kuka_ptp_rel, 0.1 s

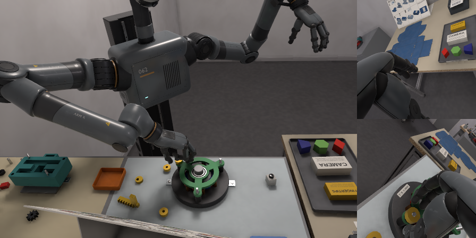R joints 115 91 -128 130 -65 25 153, 404 -109 77, 2 1 -100, 46 89 2, 40, tips 17 19 123, 26 75 125, 6 75 124, -13 40 67. L joints -1 64 56 123 80 -113 11, 371 504 281, 0 0 -100, -100 0 0, 96, tips 17 13 122, 29 -106 123, 6 -107 125, -18 -107 121. Torso joints 589. Base. Camera 941 -356 663, -73 36 -58, 52 85 -12

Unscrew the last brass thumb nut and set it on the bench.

R: PTP_REL {A1 0.10, A2 -0.11, A3 -0.03, A4 0.01, A5 -0.16, A6 0.11, A7 0.02}
R: GRIP(38.1)
R: SET_thumb({thumb_x -0.1, thumb_y 3.0, thumb_z 0.0})
R: SET_index({index_x 0.1, index_y -1.1, index_z 0.0})
R: SET_middle({middle_x 0.0, middle_y -1.2, middle_z 0.0})
L: PTP_REL {A1 0.01, A2 0.03, A3 -0.03, A4 0.03, A5 0.01, A6 0.01, A7 0.05}
